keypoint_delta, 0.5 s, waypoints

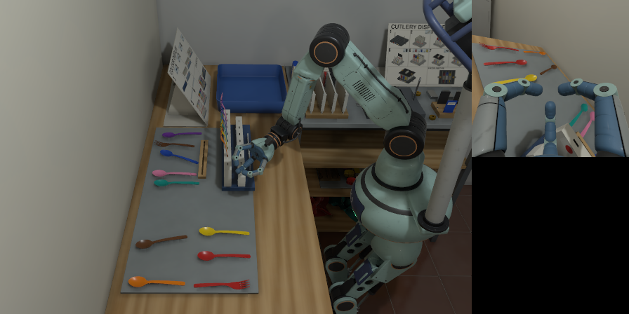R 25 964 1064, -71 23 -67, -69 0 73, 28, tips 0 -22 132, 19 11 133, -19 11 133. Base. Camera 1973, 1 65 76, 100 -2 0

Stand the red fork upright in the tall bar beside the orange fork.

R430505390657560480620539415t500500500i500500500m500500500 B500500500
